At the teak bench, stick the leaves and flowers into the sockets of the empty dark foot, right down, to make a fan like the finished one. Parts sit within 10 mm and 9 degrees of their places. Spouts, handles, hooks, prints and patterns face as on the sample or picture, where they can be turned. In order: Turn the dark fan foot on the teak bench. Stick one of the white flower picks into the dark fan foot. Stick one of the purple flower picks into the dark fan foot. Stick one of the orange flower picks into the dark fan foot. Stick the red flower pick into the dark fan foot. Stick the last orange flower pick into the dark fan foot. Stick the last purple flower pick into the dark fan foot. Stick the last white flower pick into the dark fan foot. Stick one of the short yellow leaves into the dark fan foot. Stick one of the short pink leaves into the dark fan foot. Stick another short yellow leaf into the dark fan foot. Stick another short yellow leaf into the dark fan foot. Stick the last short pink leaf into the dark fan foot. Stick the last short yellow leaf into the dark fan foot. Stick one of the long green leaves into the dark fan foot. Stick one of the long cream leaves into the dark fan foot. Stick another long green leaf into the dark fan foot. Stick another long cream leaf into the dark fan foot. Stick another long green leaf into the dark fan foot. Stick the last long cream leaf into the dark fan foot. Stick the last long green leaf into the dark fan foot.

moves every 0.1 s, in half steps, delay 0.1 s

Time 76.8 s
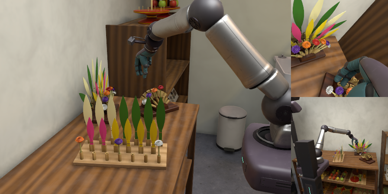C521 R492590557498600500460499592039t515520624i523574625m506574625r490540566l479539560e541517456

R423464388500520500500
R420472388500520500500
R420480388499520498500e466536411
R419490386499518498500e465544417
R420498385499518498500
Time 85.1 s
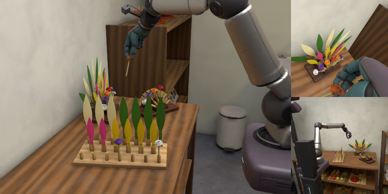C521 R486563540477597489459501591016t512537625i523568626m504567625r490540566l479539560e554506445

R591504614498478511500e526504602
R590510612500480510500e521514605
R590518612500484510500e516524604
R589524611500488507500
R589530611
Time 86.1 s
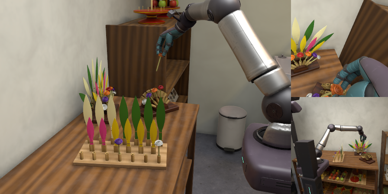C521 R520573584472595483445498583016t512537625i523568626m504567625r490540566l479539560e561517483

R563588585e520574589
R550602573e514574578
R529612548
R511610526
R499590508
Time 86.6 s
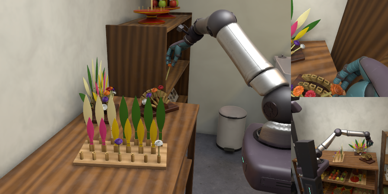C521 R532594602472595483445499583016t512537625i523568626m504567625r490540566l479539560e565533503

R493564497
R494536495
R498516494500500500500
hold
hold
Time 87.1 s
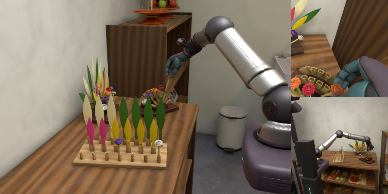C521 R531605602472595483445498583016t512537625i523568626m504567625r490540566l479539560e564535504

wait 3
R499496496
hold
R500496493
hold
hold
R500498497
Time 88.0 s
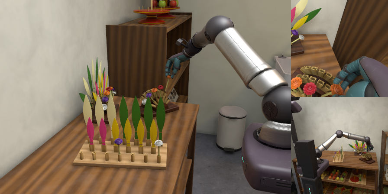C521 R531605602472595483445499583016t512537625i523568626m504567625r490540566l479539560e564535504

hold
hold
R499506498499498498500
R496514498495498496500
R493526497
R491530494
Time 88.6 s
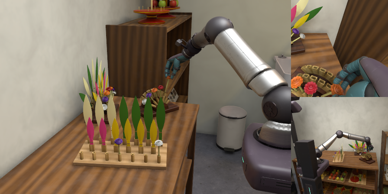C521 R531607602473595481444501583016t512537625i523568626m504567625r490540566l479539560e564536504

R490532493
R490532490
R490534490
R490538490
R490538490e487516502
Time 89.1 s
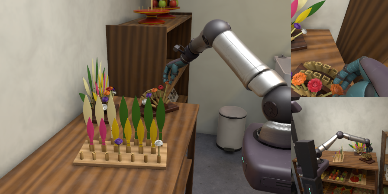C521 R529614601474595481444501583016t512537625i523568626m504567625r490540566l479539560e562538505

R490540490
R493528493
R497516492
hold
R501504494
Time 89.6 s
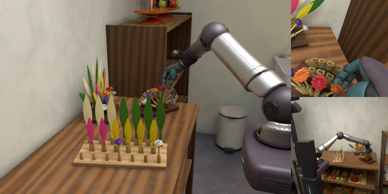C521 R527619600474595481444501583015t512537625i523568626m504567625r490540566l479539560e561541505

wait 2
R500498497t500505498i500496499m500495498
R503490498t500501500i500500501m500499500
R506472498t500498500i500502500m500502500
R508452494t500497500i499505500m500504500
R501428474502502499500t501486499i500509499m500510500
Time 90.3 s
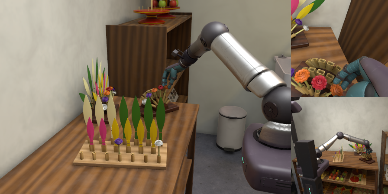C521 R527618599474595480444502583019t511535626i523569627m503568626r490540566l479539560e561540505

R490416448500504497500t502484499m501511500
R471414418501508494500t503488499i501501499m502505500
R460420399503512493500t502496500m502497500e462412392
R454428388503514493500i500497500m502495500e460414376
R451434383501516492500i500498500
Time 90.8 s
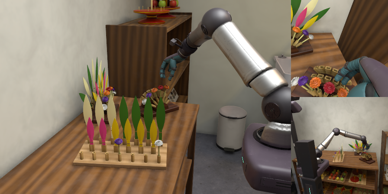C521 R523601587475595483448502586041t514519625i523575626m505576626r490540566l479539560e556523487

R449436381503518490500
R448438380503520490500
R447442378503520490500
R447448378503520490500
R446456376503518490500e486476367
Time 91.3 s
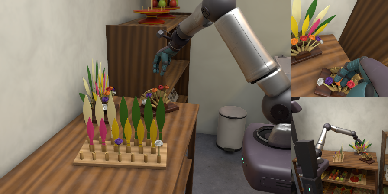C521 R513590565479597488459503591039t514520625i523574626m506574625r490540566l479539560e552511465

R445462375503518490500
R443472371503518490500
R441480370500520490500
R441490370501520492500
R441500370503520490500e470536372
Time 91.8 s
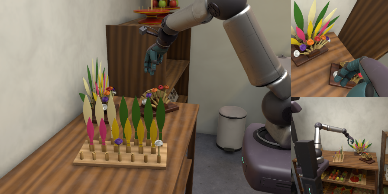C521 R502583539484598492473503596039t514520625i523573626m506574625r490540566l479539560e550508437

R441510370503518490500e465548372
R443518371503518490500e464560378
R444528373503518490500
R446536376501520492500
R446546379501520492500
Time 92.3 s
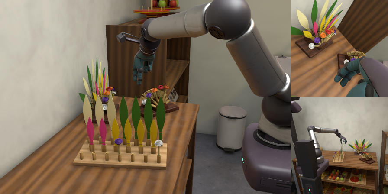C521 R489585512490599496486502599039t514520625i523573626m506574625r490540566l479539560e544518411

R448554382501520492500
R450564388503520490500
R452574394503518490500e474592430
R458590407501518492500e474592443
R465602420501516492500e475590454
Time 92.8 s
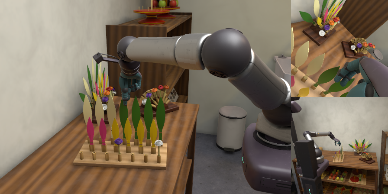C521 R477598486496600500502500600039t514520625i523573626m506574625r490540566l479539560e538538390

R474608440501512494500e477580467
R483606458499508496500e479570478
R492588479
R497566490
R502538499
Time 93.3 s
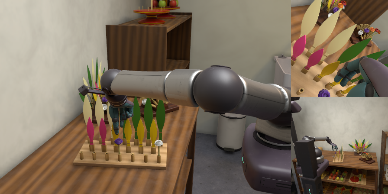C521 R472618475500600500509500600039t514520625i523573626m506574625r490540566l479539560e535551386

R503516500
hold
hold
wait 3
R503498505
hold
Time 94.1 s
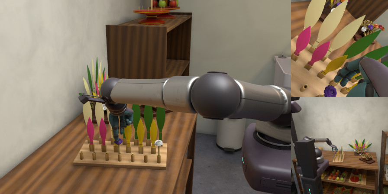C521 R472623475500600500509500600039t514520625i523573626m506574625r490540566l479539560e534553385

R503500505
hold
hold
hold
R503512500
R502524499501502502500
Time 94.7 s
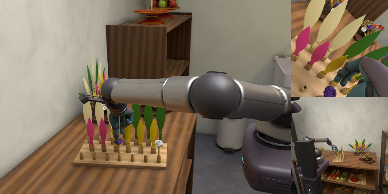C521 R473623475500600500509500600039t514520625i523573626m506574625r490540566l479539560e534553386

R502532499
R502530499
R503520500500500500500
hold
hold
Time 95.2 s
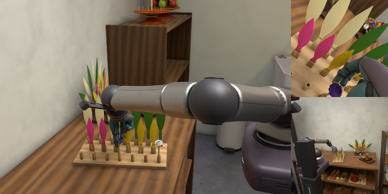C521 R472629475500600501510499599039t514520625i523573626m506574625r490540566l479539560e533556385

hold
hold
Rt502513500i498495500m497495501
Rt501514500i499494501m497493500
Rt502514499i499494500m498492499
Rt502516498i500492499m500491498
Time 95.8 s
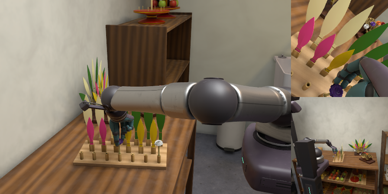C521 R473629475500600501510499600024t516530625i522570626m504569626r490540566l479539560e533556385

Rt502519495i500490498m500491497
Rt501520494m501491496
Rt500521494i499491498
Rt499521494m501493497
Rt499521493
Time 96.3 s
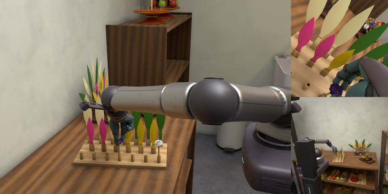C521 R472629475500600501510499600017t516535625i523569627m504566625r490540566l479539560e533556385

Rt498521493
hold
hold
R503484500
R503466500
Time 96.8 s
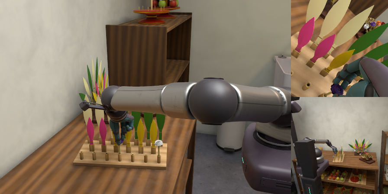C521 R472629475500600501510499600016t512538625i523569626m504568625r490540566l479539560e533556385

R501436502
R502412503
R503386505e519452506
R506370508e521448509
R510360515e520444515
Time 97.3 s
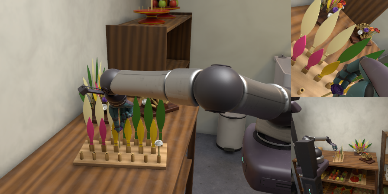C521 R472613475500600501510499600015t512538625i523569626m504568625r490540566l479539560e535549386

R515358524
R521360536
R527366547
R534374562
R540382573
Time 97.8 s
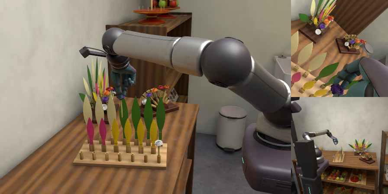C521 R476584482500600501510499600015t512538625i523569626m504568625r490540566l479539560e539536391

R549396586e506450553
R555408598500498503500e508450556
R564426607497494507500e513446560
R570440615498488511500e524440564
R577456617496484515500e533434567
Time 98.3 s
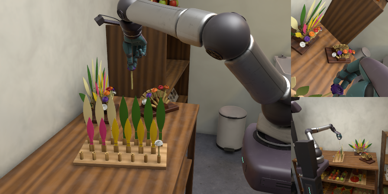C521 R486565500498600500508500600015t512538625i523569626m504568625r490540566l479539560e541525402

R579466621497482517500
R580474622497482520500
R581482624497482520500
R582490626497482520500
R582496626497482520500
